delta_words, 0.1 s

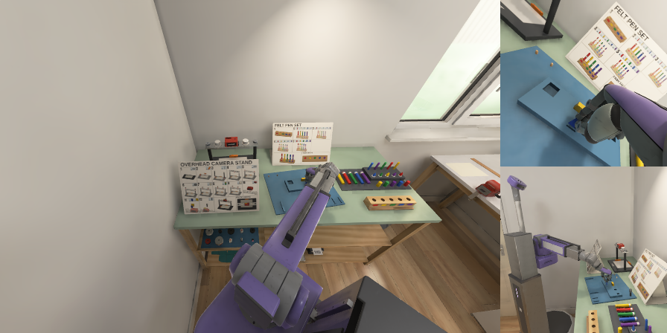R 353 776 684, 0 100 0, -17 0 99, 0, tips 16 41 122, 23 54 121, 9 53 123, -8 28 67, -17 30 58. Base. Head -49 44. Camera 1668, 0 69 73, 100 0 0

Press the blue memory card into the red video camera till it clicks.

R left 25 up 39 away 9 tipaway 0t502520490i499493497m496489494r500500497l500500500 B500500500
